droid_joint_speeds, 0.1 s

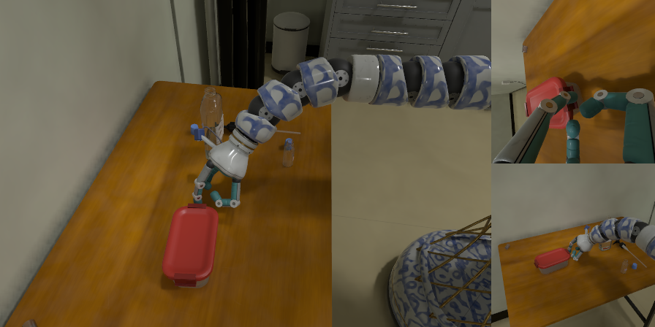R joints -77 23 35 3 48 -19 141, 927 248 67, 51 49 -70, -56 -43 -71, 9, tips 0 0 147, 16 9 109, -16 9 108. Torso joints 437. Camera 747 737 695, 11 -70 -71, -99 -16 0

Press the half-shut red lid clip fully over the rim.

[-0.02, 0.01, 0.03, 0.01, -0.01, -0.02, -0.01, 0.93, 0.000, 0.000, 0.000, 0.000, 0.000, 0.000, 0.000, 0.000, 0.000, 0.000]
